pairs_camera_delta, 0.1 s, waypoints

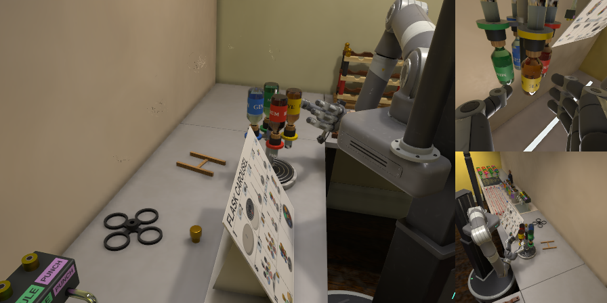R 258 -144 1165, -80 -19 -57, 45 44 -78, 73, tips 0 -49 176, 30 47 178, 0 47 179, -30 47 178. Base. Camera 660, 3 -88 -47

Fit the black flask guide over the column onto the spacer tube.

rotation rx=-0.3 ry=-0.4 rz=+0.6 grip=+10 thumb thumb_x=+0 thumb_y=-8 thumb_z=+3 index index_x=+0 index_y=+11 index_z=+1 middle middle_x=+0 middle_y=+8 middle_z=+1 ring ring_x=+0 ring_y=+12 ring_z=+1 | base forward=-1 left=+0 turn_left=+0.0
